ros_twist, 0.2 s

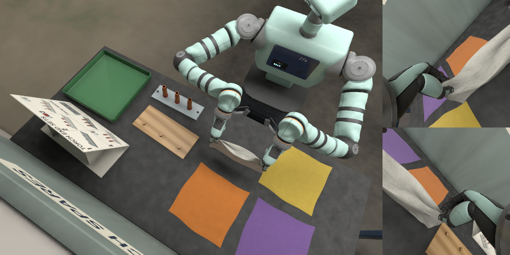R 511 -141 183, -1 0 -100, 100 -2 -1, 0, tips 14 34 103, 20 47 104, 4 46 104. L 516 67 183, -1 0 -100, -100 1 1, 0, tips 13 -35 103, 18 -45 105, 3 -45 104. Base. Camera 874 -79 1028, -38 -19 -91, -47 88 2

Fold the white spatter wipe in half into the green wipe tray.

right_twist: {linear: {x: 0.101, y: 0.041, z: 0.041}, angular: {x: -0.03, y: -0.02, z: -0.02}}
right_gripper: {position: 0.000}
right_thumb: {thumb_x: 0.000, thumb_y: 0.000, thumb_z: 0.000}
right_index: {index_x: 0.000, index_y: 0.000, index_z: 0.000}
right_middle: {middle_x: 0.000, middle_y: 0.000, middle_z: 0.000}
left_twist: {linear: {x: 0.114, y: 0.035, z: 0.042}, angular: {x: 0.02, y: -0.01, z: -0.05}}
left_gripper: {position: 0.000}
left_thumb: {thumb_x: 0.000, thumb_y: 0.000, thumb_z: 0.000}
left_index: {index_x: 0.000, index_y: 0.000, index_z: 0.000}
left_middle: {middle_x: 0.000, middle_y: 0.000, middle_z: 0.000}
cmd_vel: {linear: {x: 0.000, y: 0.000}, angular: {z: 0.00}}
